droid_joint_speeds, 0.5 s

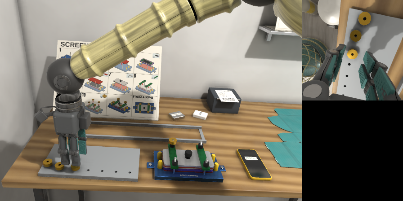R joints 115 4 50 88 -57 -58 11, 748 133 68, -2 -1 -100, 81 -59 -1, 40. Torso joints 643. Base. Camera 172 249 533, 76 -47 -46, -49 -87 7

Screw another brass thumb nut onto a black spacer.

[-0.02, -0.01, -0.01, -0.01, 0.00, 0.00, -0.01, 0.64, 0.000, 0.000, 0.000, 0.000]
